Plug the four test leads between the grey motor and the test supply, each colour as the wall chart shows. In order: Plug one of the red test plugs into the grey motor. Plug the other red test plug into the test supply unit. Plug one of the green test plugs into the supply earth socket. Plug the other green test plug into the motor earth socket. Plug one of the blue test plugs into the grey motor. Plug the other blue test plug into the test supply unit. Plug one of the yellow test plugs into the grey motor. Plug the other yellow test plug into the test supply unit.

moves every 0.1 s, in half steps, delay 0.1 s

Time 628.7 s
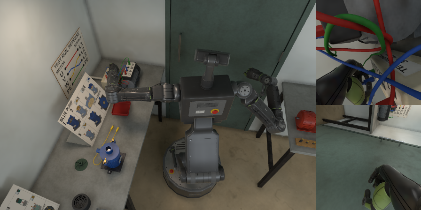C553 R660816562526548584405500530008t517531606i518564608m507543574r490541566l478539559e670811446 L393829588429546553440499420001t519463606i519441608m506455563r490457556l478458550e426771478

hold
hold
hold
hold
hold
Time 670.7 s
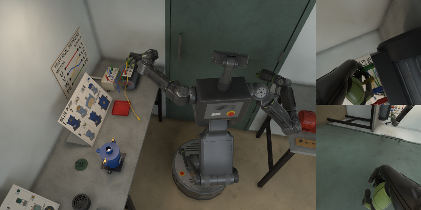C553 R681816559525548584404500529008t517531606i518564608m507543574r490541566l478539559e692811443 L430811585426530440565507424001t517463606i518441609m506454563r489456555l478458551e471764528

L500512500
hold
hold
hold
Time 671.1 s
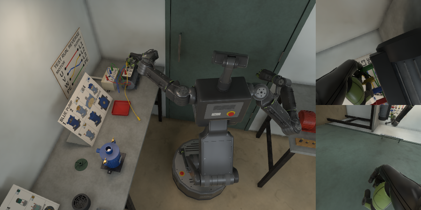C553 R681816559525548584404500529008t517531606i518564608m507543574r490541566l478539559e692811443 L430812585426530440565507424001t517463606i518441609m506454563r489456555l478458551e471765528

L499510497
L499516497
L501520498
L501524498
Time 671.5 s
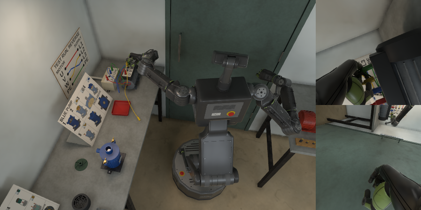C553 R681816559525548584404500529008t517531606i518564608m507543574r490541566l478539559e692811443 L430813585426530440565508424001t517463606i518441609m507454563r489456555l478458551e472765528

L499528497
L501530498
L500530500
L500532500
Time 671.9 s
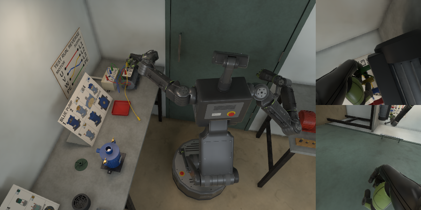C553 R681816559525548584404500529008t517531606i518564608m507543574r490541566l478539559e692811443 L430814585426531440565509424001t515463606i518441609m507454564r489456555l478458551e472766528

L501532498
L501534498
L503534499
L503534499
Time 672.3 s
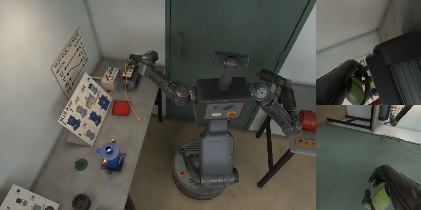C553 R681816558525548584404500529008t517531606i518564608m507543574r490541566l478539559e692811443 L430815585426531440565509425001t514463606i518440609m507454564r489456555l478458551e472767528

hold
hold
hold
hold
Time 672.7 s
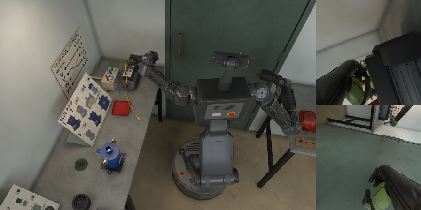C553 R681816558525548584404500529008t517531606i518564608m507543574r490541566l478539559e692811443 L430816585426532441565510425000t514463606i518440609m507454564r489456555l478458551e472767528

L501518498494502499500
L501508498496502500500e499492502
L499506497496500500500t505486491i504516489m500502502r500502502l501500501
Lt503496497i501506495m500502506r500501503l501501503
Lt503504500i500499498m500501506r501504507l501502507
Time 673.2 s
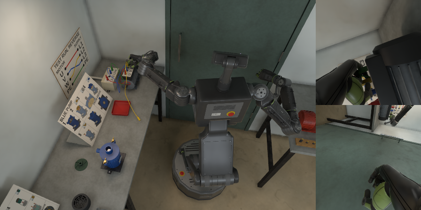C553 R681816559525548584404500529008t517531606i518564608m507543574r490541566l478539559e692812443 L430815585427533441565510425000t515463606i518441609m507455565r490458557l478459551e472766528

L501508498t502504501i500498499m499501508r501502508l500501504
Lt502505502i500498500m499501506r500501506
Lt501502501i500499500m499500505r500499503l500500502
Lt500501500l500500502
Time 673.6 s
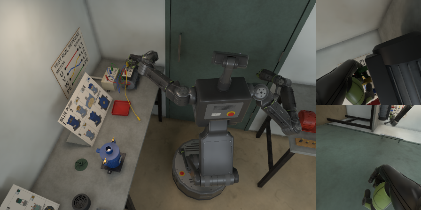C553 R681816559525548584404500529008t517531606i518564608m507543574r490541566l478539559e692812443 L430815585426532440565510425005t518468607i518438608m506457574r490460565l478460556e472766528

L498504499r500500501
L497494501494502495500l501500501
L495480502494502489500t500495500m500501500l501501501
L493472501493502486500m500500499
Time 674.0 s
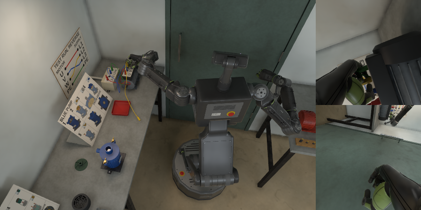C553 R681816559525548584404500529008t517531606i518564608m507543574r490541566l478539559e692812443 L430814585427533440565507424006t518468606i518438608m506456576r490460566l479460559e471764527

L494470499493502486500m500500498
L496480500497502492500t500503500
Lt500498498i501505498m500500498r500500499
L500504500t501490494i502512494m500500497r500500497l500500498
